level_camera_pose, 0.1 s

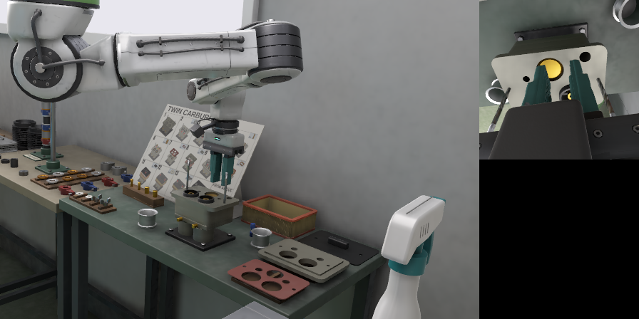R -18 353 1199, 0 100 0, 79 0 -61, 25. Base. Camera 1306, 2 24 97, 100 -8 0
R495588550500600500579500439025 B500500500

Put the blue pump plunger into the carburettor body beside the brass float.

R507588551500600500588500453025
